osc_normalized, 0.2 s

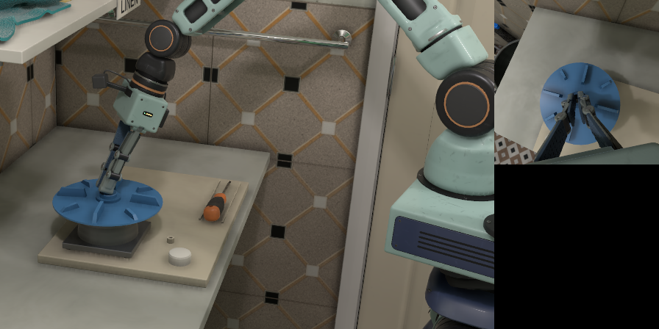R 624 165 137, 24 29 -92, 78 -63 1, 8. Base. Camera -206 1276 752, 41 -83 -38, -88 -47 7

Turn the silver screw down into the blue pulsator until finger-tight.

[-0.001, -0.008, -0.007, 0.002, 0.003, -0.584, 1.00, 0.000, 0.000, 0.000]
